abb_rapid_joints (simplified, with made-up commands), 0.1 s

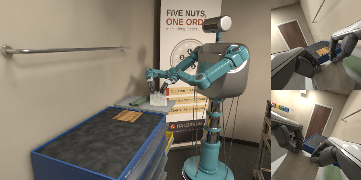R joints 44 15 -24 66 81 -72 -37, 536 -73 1067, -17 48 -86, 57 76 31, 0, tips 15 45 123, 21 55 126, 4 54 124. L joints 53 -6 -82 85 -10 -115 125, 479 -31 1068, 51 -3 -86, -58 -76 -31, 0, tips 17 -42 123, 22 -56 125, 4 -55 125. Torso joints 469. Base. Camera 1006 1283 1439, -22 -94 -24, -97 23 -1
T_ROB_R: MoveAbsJ [44.0,15.5,-24.1,65.7,80.6,-71.9,-37.3], v10, fine, tool0;
T_ROB_R: g_MoveTo 0.0;
T_ROB_R: Set_thumb [14.5,44.9,122.7];
T_ROB_R: Set_index [20.7,55.4,125.7];
T_ROB_R: Set_middle [3.8,54.4,124.4];
T_ROB_L: MoveAbsJ [52.6,-5.8,-81.9,84.5,-10.3,-114.8,124.5], v10, fine, tool0;
T_ROB_L: g_MoveTo 0.0;
T_ROB_L: Set_thumb [16.9,-41.6,122.9];
T_ROB_L: Set_index [21.5,-55.8,125.1];
T_ROB_L: Set_middle [3.7,-54.9,124.7];
Set_torso [469.3];
Set_base [0.0,0.0,0.0];

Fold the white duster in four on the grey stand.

T_ROB_R: MoveAbsJ [45.4,16.0,-24.6,67.5,80.0,-73.2,-33.9], v100, fine, tool0;
T_ROB_R: Set_thumb [16.1,52.2,120.5];
T_ROB_R: Set_index [20.0,46.6,122.5];
T_ROB_R: Set_middle [4.2,52.4,123.3];
T_ROB_L: MoveAbsJ [48.1,-6.6,-74.6,87.2,-18.2,-115.0,117.0], v300, fine, tool0;
T_ROB_L: Set_thumb [17.0,-50.6,119.9];
T_ROB_L: Set_index [20.5,-46.8,122.1];
T_ROB_L: Set_middle [4.0,-51.2,122.9];
Set_base [0.0,0.2,0.0];
